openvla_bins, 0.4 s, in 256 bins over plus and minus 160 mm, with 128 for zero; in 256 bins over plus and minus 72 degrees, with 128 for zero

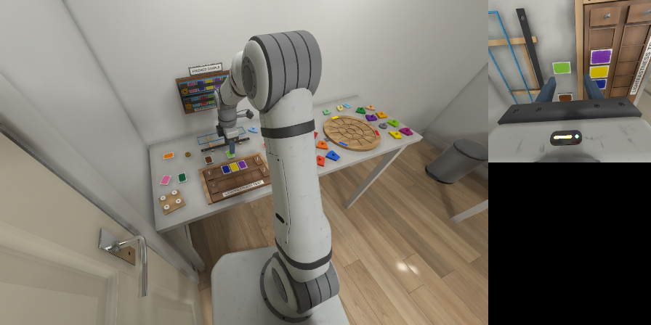R -62 -70 784, -1 65 76, 38 70 -60, 55. Base. Camera 1444, 0 -66 -75

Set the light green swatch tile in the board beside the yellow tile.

126 129 151 128 128 128 128 128 128 128
